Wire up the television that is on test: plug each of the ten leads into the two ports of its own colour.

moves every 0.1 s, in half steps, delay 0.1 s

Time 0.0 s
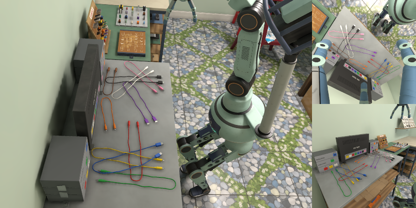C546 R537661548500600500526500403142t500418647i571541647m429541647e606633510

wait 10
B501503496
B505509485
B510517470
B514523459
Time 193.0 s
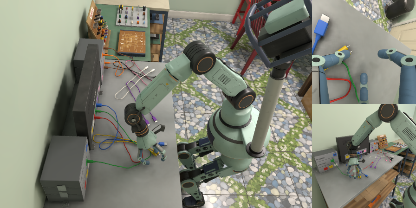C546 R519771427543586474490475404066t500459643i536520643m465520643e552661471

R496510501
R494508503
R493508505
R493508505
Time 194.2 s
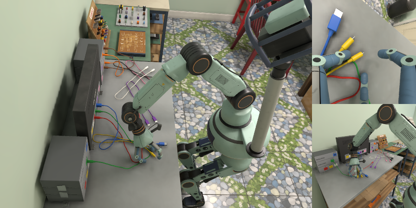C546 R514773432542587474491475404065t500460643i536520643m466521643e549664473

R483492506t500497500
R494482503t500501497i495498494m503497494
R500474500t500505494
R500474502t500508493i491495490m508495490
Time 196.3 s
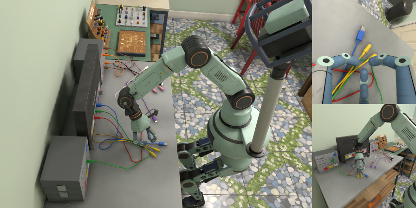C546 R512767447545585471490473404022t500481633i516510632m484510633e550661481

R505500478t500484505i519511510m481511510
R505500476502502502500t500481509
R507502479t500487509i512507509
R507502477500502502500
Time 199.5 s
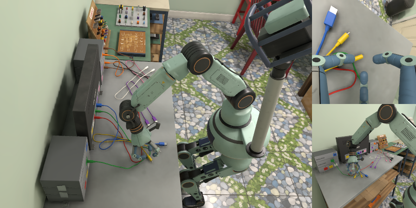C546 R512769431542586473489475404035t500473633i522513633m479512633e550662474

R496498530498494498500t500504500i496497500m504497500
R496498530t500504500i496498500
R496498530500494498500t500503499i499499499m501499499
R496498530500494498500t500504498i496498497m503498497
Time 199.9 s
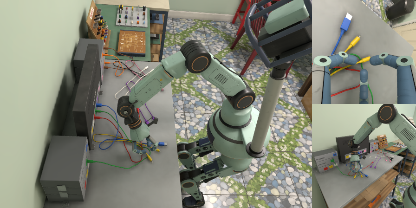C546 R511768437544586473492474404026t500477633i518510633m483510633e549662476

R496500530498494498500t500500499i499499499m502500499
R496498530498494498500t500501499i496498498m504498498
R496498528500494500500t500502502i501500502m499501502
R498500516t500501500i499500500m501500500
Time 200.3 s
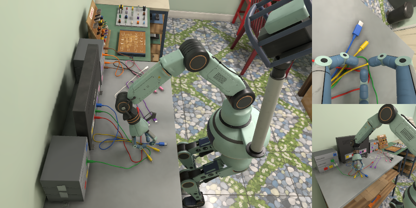C546 R510768445547585475497473404021t500479632i515509631m485508631e548663479

R499500506t500502501i502501502m498501502
hold
hold
R499482504500512502500
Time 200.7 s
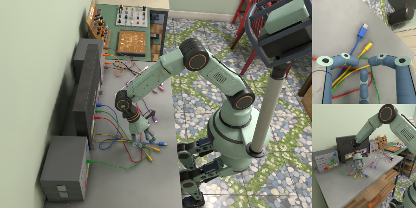C546 R510768446547585476498474404022t500481632i516509633m484509633e548663479

R499470508497522506500
R501494508498522502500
R503524504501520494500
R500524500
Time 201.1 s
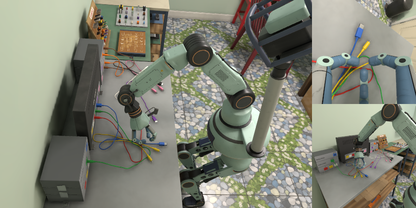C546 R510768447542585468481473406022t500481632i517510633m484509633e550660482

hold
hold
hold
R513512492500494500500t500501500i499499500m501500500
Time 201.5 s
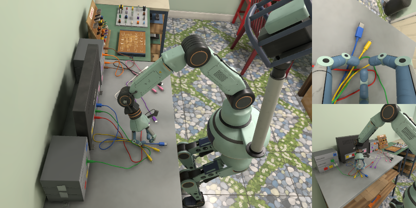C546 R510768447542585468481473406022t500481632i517510633m484509633e550661482

R528524485500486500500t500502499i497498498m503498498
R535526482500482500500t500503500i497498500m503498500
R532524484500482500500t500502499i497499498m503498498
R524526489t500502501i499500501m501499501
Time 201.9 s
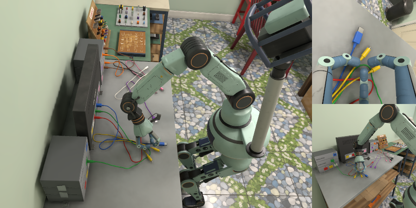C546 R517773444546585473492473404016t500484632i514508632m486508632e549661478

R511526493t500501499i498499499m502499499
R504520499500500500500t500499501i501500501m499501501
R500514500t500500501i500500501m500500501
R500508500i500500501
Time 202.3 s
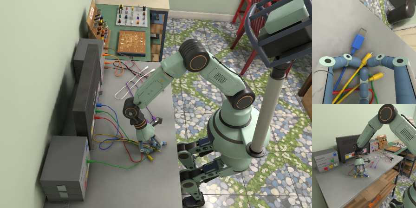C546 R519777443546585473493473404014t500485632i514508632m488508631e548663477

hold
Rm498500502
Rt500499501
Rm497500502
R498504500t500498501
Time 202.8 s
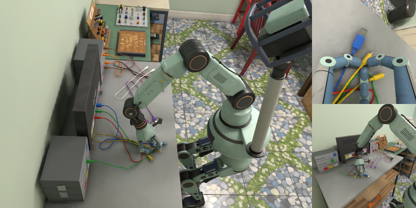C546 R519777443545585473493474404014t500485632i513508633m488508632e548663477

R496504498t500504501i495497500m502497502
Rt500505500m503497501
Rm503497501
R500504500t500500499i500500499m504497500
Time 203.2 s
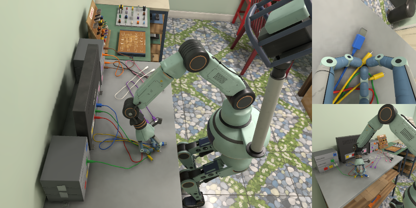C546 R518777443546585474493473404008t500488633i511506633m490506633e548663477

Ri501501500m504497500
Rt500502499i498499499m502498498
Rt500504498i495497498m503497496
Rt500505498i494497497m503497496
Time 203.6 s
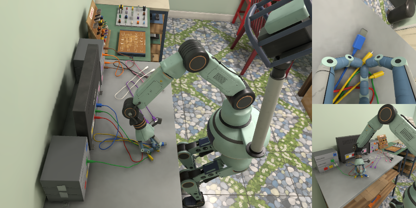C546 R518777443546585473493473404006t500488633i511506632m493505633e548663477

hold
hold
hold
R500496498m504496497
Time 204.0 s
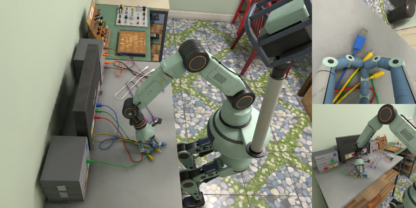C546 R518778443546585473493473404003t500489633i507504630m493506633e548663477

R500488498
R500480500
R500474500t500502499i500500501m503497498
R500468500
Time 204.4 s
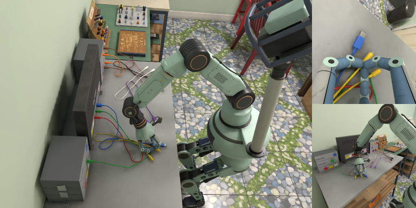C546 R518774443546585473493473404002t500490632i506504630m493506633e550661478

R500462500
R500460500m503497497
R500460500
R500476500
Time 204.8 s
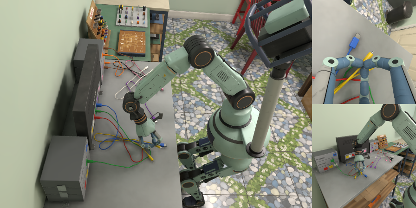C546 R518766443546585473493473404002t500490633i507503630m493506633e553657479

hold
hold
hold
R498492502490512499500t500505497i497499498m506495495
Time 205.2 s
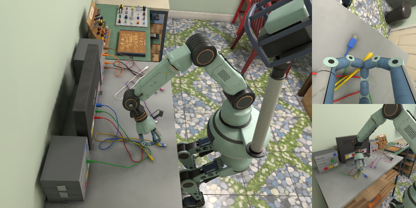C546 R518764443546585473493473404002t500490633i507503630m493506633e554657479

R498486502480524499500t500506496i495498497m507494494
R496484503478528501500
R494486503480530501500m508494493
R492488503480530501500t500506496
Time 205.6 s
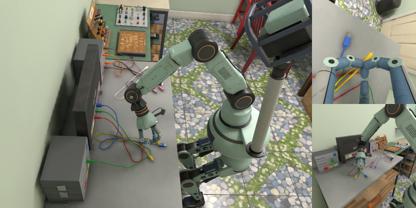C546 R517761443538579452475459412002t500490632i506503630m493506633e556654485

R492488503480530501500
R491490505480530501500
R489492505482532502500
R487492504483532504500
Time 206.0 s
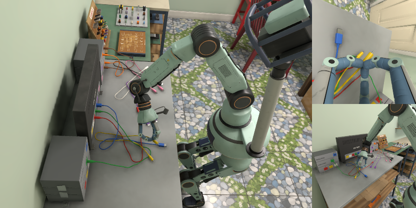C546 R514758443524571434456447428001t500490632i506503630m493506633e559651489

R489490505483532504500
R488492502483534504500
R486492502485534504500
R486492502487534504500
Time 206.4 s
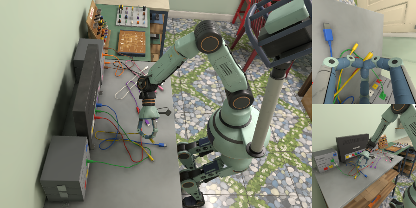C546 R511756443503562422442437448001t500490632i506503630m493506633e562649492

R485494504489534505500
R483494504489534505500
R481494504491536505500
R481494504493536507500
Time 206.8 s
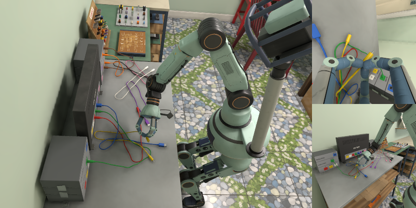C546 R507755444480556419433432469001t500490632i506503630m493506633e565647493

R479492503495536507500
R479492503497536508500
R477494505497536508500
R475494505499536506500
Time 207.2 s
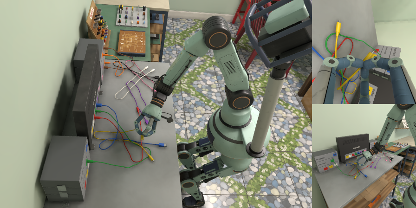C546 R501753445456551426432427490001t500490632i506503630m493506633e569644492

R473494507501536506500
R471494504503536506500
R469494506503536504500
R471496506504536502500t500506496i495498497
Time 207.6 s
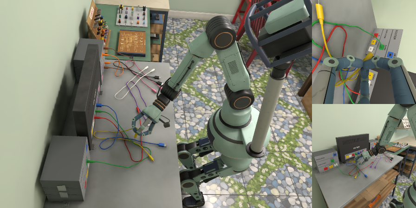C546 R495752447436551442434425507001t500490632i506503630m493506633e572643489

R471496506504536502500
R469494506504536501500t500507496i495497497m509493493
R467496508502534498500
R467496508501534496500t500507495i494497496m510493492
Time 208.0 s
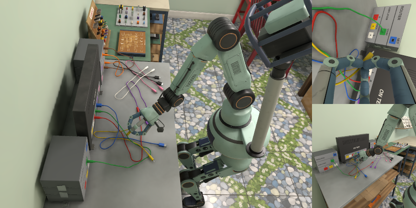C546 R488751449424552461438425522001t500490633i506503630m493506633e574642486

R465498508501534494500t500506496i495498497m508493493
R465498508499534492500t500507495i494497496m509493492
R467500508495534491500t500508494i493496495m510492491
R467502506491534489500t500507495i494497496m509493492
